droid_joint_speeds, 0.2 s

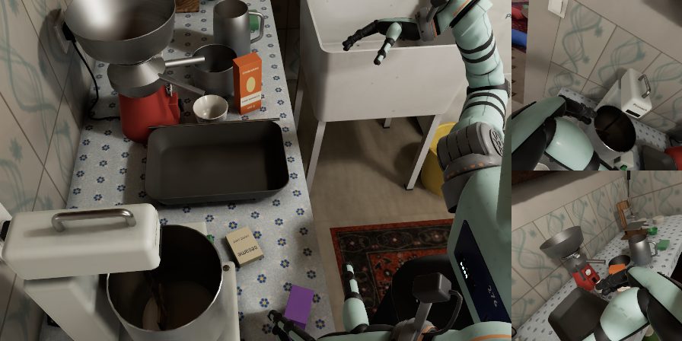R joints -38 53 111 136 135 -100 132, 241 -450 383, 78 48 -41, 43 -88 -21, 81, tips 13 -7 104, 18 86 105, 3 88 106. L joints 104 73 -32 122 -119 97 -70, 443 84 463, 20 -89 -40, -85 -37 39, 81, tips 13 10 103, 18 -89 104, 3 -89 105. Torso joints 182. Camera 525 281 950, -6 -62 -79, -100 9 0

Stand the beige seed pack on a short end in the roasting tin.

[0.22, 0.53, -0.31, -0.11, -0.02, 0.21, -0.43, 0.09, 0.000, -0.005, 0.000, 0.000, -0.011, 0.000, 0.000, -0.006, -0.004, 0.00, 0.00, 0.00, 0.00, 0.00, 0.00, 0.00, 0.00, 0.000, 0.000, 0.000, 0.000, 0.000, 0.000, 0.000, 0.000, 0.000, 0.000]
